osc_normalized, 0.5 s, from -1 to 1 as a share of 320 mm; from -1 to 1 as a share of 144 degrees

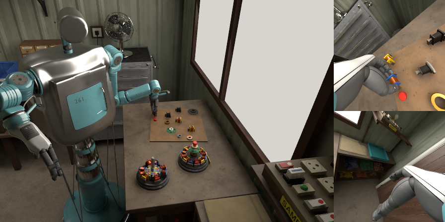R 451 -374 437, 0 0 -100, 100 0 0, 96, tips 15 -12 123, 21 106 124, 4 106 125. L 121 507 59, 21 -14 -97, 80 -55 26, 29, tips 15 -26 124, 24 -69 125, 6 -69 125. Base. Camera 1038 -567 960, -51 67 -54, 79 62 2

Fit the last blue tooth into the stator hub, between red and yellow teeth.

[0.000, 0.000, 0.000, 0.000, 0.000, 0.000, -1.00, 0.000, 0.000, 0.000, 0.000, 0.000, 0.000, 0.000, 0.000, 0.000, 0.217, -0.282, 0.144, 0.000, 0.002, -0.268, 0.70, 0.000, 0.000, 0.000, 0.000, 0.000, 0.000, 0.000, 0.000, 0.000, 0.000, 0.000, 0.000]
